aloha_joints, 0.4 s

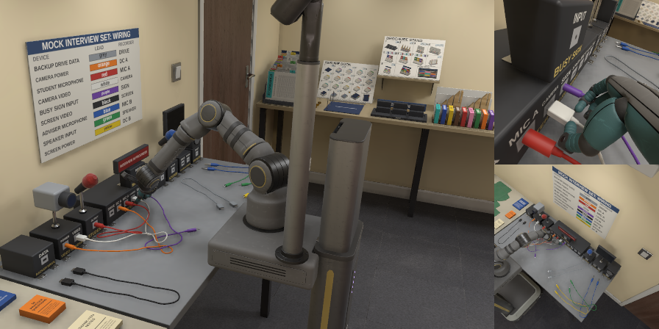R joints 26 56 28 94 78 -51 -10, 592 -130 37, 49 0 -87, 0 -100 0, 9, tips 15 24 91, 15 54 91, 6 37 62. Torso joints 572. Base. Camera -300 1220 806, 31 -88 -36, -94 -35 4
[0.451, 0.977, 0.496, 1.642, 1.354, -0.896, -0.179, 0.11, 0.015, 0.024, 0.091, 0.015, 0.054, 0.091, 0.006, 0.037, 0.062, 0.572, 0.000, 0.000, 0.000]

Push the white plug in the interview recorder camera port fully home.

[0.445, 0.989, 0.487, 1.650, 1.335, -0.895, -0.157, 0.00, 0.015, 0.030, 0.088, 0.016, 0.047, 0.089, 0.006, 0.037, 0.058, 0.572, 0.000, 0.000, 0.000]
